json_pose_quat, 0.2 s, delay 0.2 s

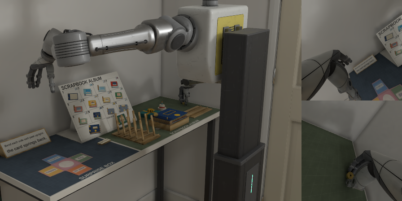R 587 -656 16, 0 0 -100, 87 -50 0, 23, tips 15 30 135, 25 69 135, 7 70 135, -11 43 71. L 574 419 339, 0 0 -100, -100 0 0, 104, tips 9 10 133, 25 -112 135, 6 -113 135, -11 -113 131. Base. Camera -759 1417 766, 59 -76 -29, -79 -62 0
{"right": {"position": [0.587, -0.656, 0.016], "rotation": [0.000, -0.866, -0.500, 0.001], "gripper": 0.023, "thumb": [0.015, 0.030, 0.135], "index": [0.025, 0.069, 0.135], "middle": [0.007, 0.070, 0.135], "ring": [-0.011, 0.043, 0.071]}, "left": {"position": [0.574, 0.419, 0.339], "rotation": [0.002, -0.706, 0.708, 0.000], "gripper": 0.104, "thumb": [0.009, 0.010, 0.133], "index": [0.025, -0.112, 0.135], "middle": [0.006, -0.113, 0.135], "ring": [-0.011, -0.113, 0.131]}, "base": [0.000, 0.000, 0.000]}

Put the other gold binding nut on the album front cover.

{"right": {"position": [0.587, -0.655, 0.015], "rotation": [0.000, -0.866, -0.500, 0.000], "gripper": 0.003, "thumb": [0.018, 0.054, 0.127], "index": [0.024, 0.058, 0.132], "middle": [0.007, 0.059, 0.131], "ring": [-0.011, 0.043, 0.068]}}
